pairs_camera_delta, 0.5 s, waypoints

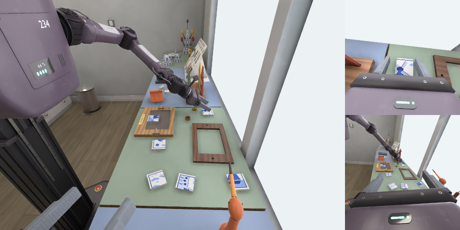R -114 130 237, 38 -46 81, 88 -9 -46, 110. L 189 -52 868, 84 46 29, -1 55 -84, 69. Base. Camera 482, -4 -84 -54

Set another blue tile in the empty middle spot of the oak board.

R: position x=+0 y=+0 z=+0 | L: position x=+1 y=+21 z=+3 rotation rx=+0.1 ry=+1.1 rz=+0.8 | base forward=+0 left=+0 turn_left=+0.0
